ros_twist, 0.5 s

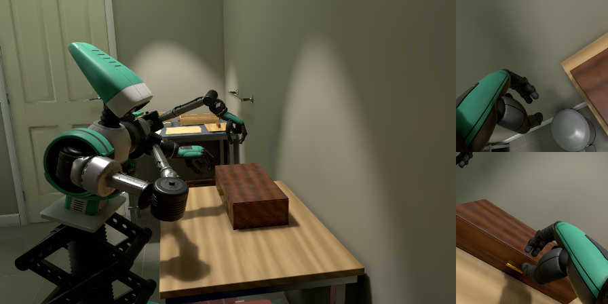R 394 112 141, 40 26 -88, 84 28 46, 18, tips 15 30 124, 23 63 126, 7 64 125, -10 41 64, -21 39 58. L 477 454 175, 0 0 -100, -95 -32 0, 24, tips 15 -27 124, 23 -67 126, 6 -66 125, -10 -40 66, -22 -39 59. Base. Camera 642 -1217 547, -12 96 -24, 99 11 -3

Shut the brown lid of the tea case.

right_twist: {linear: {x: -0.018, y: -0.003, z: 0.093}, angular: {x: -0.39, y: 0.54, z: -0.15}}
right_gripper: {position: 0.019}
right_thumb: {thumb_x: 0.000, thumb_y: 0.000, thumb_z: 0.000}
right_index: {index_x: 0.000, index_y: 0.000, index_z: 0.000}
right_middle: {middle_x: 0.000, middle_y: 0.000, middle_z: 0.000}
right_ring: {ring_x: 0.000, ring_y: -0.002, ring_z: 0.006}
right_little: {little_x: 0.000, little_y: 0.000, little_z: 0.000}
left_twist: {linear: {x: 0.000, y: 0.000, z: 0.000}, angular: {x: 0.00, y: 0.00, z: 0.00}}
left_gripper: {position: 0.024}
left_thumb: {thumb_x: 0.000, thumb_y: 0.000, thumb_z: 0.000}
left_index: {index_x: 0.000, index_y: 0.000, index_z: 0.000}
left_middle: {middle_x: 0.000, middle_y: 0.000, middle_z: 0.000}
left_ring: {ring_x: 0.000, ring_y: 0.000, ring_z: 0.000}
left_little: {little_x: 0.000, little_y: 0.000, little_z: 0.000}
cmd_vel: {linear: {x: 0.000, y: 0.000}, angular: {z: 0.000}}
